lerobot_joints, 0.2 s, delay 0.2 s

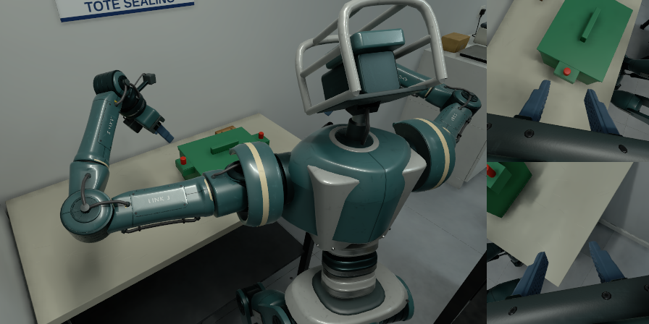R joints 95 63 -79 105 -73 76 -20, 479 -219 198, 22 45 -86, 89 -46 -1, 60. L joints 85 98 -56 112 -57 91 -37, 344 379 262, 27 -46 -84, -86 -51 0, 50. Torso joints 312. Base. Camera -469 404 763, 76 -25 -60, -29 -96 3
{"right_j1.pos": 94.5, "right_j2.pos": 62.9, "right_j3.pos": -78.9, "right_j4.pos": 104.9, "right_j5.pos": -73.1, "right_j6.pos": 75.9, "right_j7.pos": -19.7, "right_grip.pos": 54, "left_j1.pos": 85.1, "left_j2.pos": 97.5, "left_j3.pos": -56.0, "left_j4.pos": 112.3, "left_j5.pos": -56.6, "left_j6.pos": 90.8, "left_j7.pos": -36.6, "left_grip.pos": 46, "t1.pos": 311.8, "forward.pos": 0.0, "left.pos": 0.0, "turn_left.pos": 0.0}

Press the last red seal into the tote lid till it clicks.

{"done": true}
